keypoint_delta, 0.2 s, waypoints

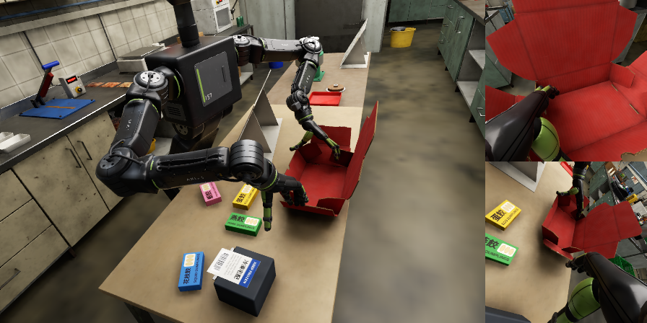R 25 508 502, 4 98 -18, 62 12 78, 96, tips 15 -12 123, 21 102 125, 4 106 125, -13 107 121, -27 101 104. L 180 607 868, -30 86 -41, -91 -14 39, 96, tips 15 36 106, 21 -130 107, 4 -130 108, -13 -130 105, -31 -127 81. Base. Camera 1455, -8 56 82, 99 14 0

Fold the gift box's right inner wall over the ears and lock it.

R500503500t500500500i500503499m500500500r500499500l499503498 L501501500498499500497500499t500500500i500500500m500500500r497500500l502500498
